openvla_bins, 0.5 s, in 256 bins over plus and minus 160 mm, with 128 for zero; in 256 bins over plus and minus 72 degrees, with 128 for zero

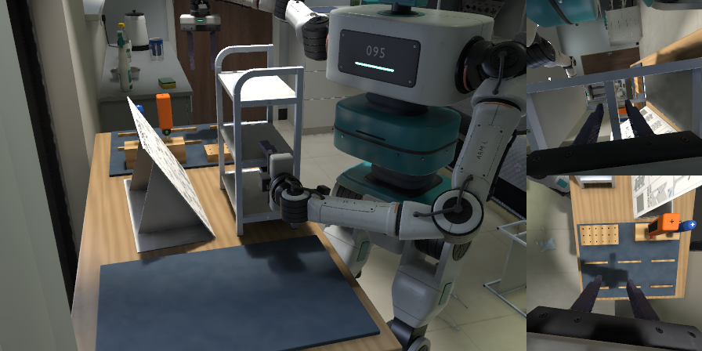R -206 -374 1683, 0 90 43, -100 3 -7, 58. L 3 -48 1217, -24 -42 87, 0 90 43, 50. Base. Camera 675, 0 -90 -43

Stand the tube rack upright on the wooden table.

128 128 128 128 128 128 115 146 160 61 128 128 128 100 128 128 128
